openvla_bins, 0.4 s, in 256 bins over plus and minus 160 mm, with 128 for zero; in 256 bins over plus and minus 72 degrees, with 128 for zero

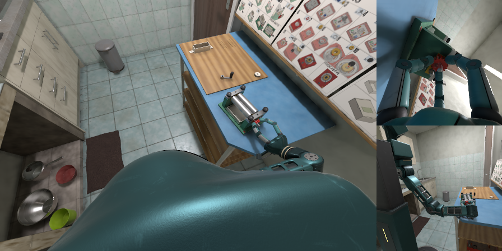R 327 -6 653, -50 -76 41, -6 -45 -89, 28, tips 0 -22 151, 20 12 151, -20 11 151. Base. Camera 651, 0 -47 -88

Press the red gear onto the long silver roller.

126 125 130 128 128 128 24 128 128 128 128 128 128 128 128 128 128 128 128
